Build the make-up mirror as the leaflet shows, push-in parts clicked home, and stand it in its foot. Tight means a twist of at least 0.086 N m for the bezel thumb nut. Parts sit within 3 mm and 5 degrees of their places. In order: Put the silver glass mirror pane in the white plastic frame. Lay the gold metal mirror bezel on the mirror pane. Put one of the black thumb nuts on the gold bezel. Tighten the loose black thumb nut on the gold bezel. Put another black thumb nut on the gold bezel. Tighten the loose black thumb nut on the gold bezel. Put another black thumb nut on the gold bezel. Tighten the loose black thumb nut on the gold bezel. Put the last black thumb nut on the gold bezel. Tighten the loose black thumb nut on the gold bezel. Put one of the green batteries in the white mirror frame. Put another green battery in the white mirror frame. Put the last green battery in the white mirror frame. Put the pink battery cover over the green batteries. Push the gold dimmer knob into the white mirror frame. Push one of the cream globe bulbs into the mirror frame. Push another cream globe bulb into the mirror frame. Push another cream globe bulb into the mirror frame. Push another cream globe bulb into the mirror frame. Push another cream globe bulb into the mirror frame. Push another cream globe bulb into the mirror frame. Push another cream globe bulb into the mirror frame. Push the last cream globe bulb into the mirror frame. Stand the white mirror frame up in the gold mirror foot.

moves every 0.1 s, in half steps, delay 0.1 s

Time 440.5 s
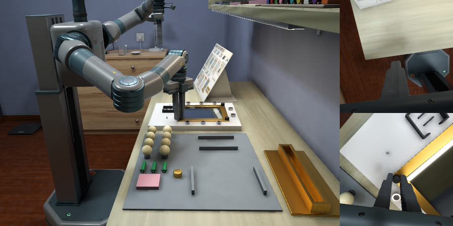C521 R507616547500600500587500550018e464564475 L483552692500600500496500400000e446511764

R497500500502604499500
hold
R498500501500522500500
hold
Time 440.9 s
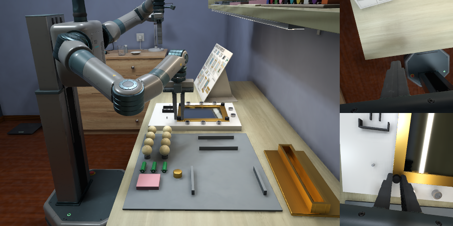C521 R507616547500600500599500487018e464566476 L483552692500600500496500400000e446511764

hold
hold
R498500501500452500510e506442485
R498500501500406500509e509408478
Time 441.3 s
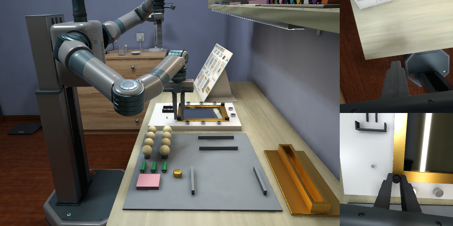C521 R507616547500600500599500484018e464567476 L483552692500600500496500400000e446511764

R499496498500368500500
R496496498501356502500e503444488
R496498498501352502500
R499498498501352502500
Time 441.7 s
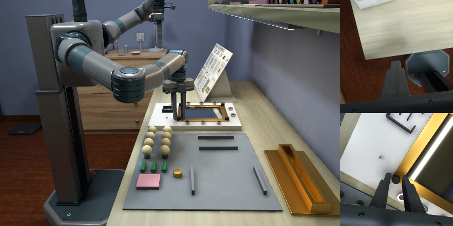C521 R507616548500600499590500544027e466555474 L483552692500600500496500400000e446511764

R499498498500352500500
R500498500500352500500
R498498501500350500500e503490500
R497498500500350500500
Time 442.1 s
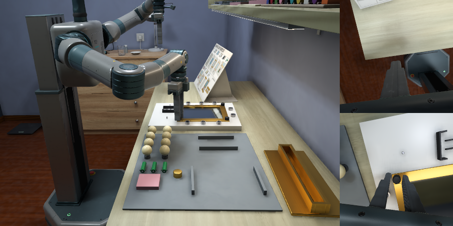C521 R507616547500600500528500596027e465552473 L483552692500600500496500400000e446511764

R497498500500350500500
R497498500500352500500
R499498498500352500500e503488500
R499498498500352500500
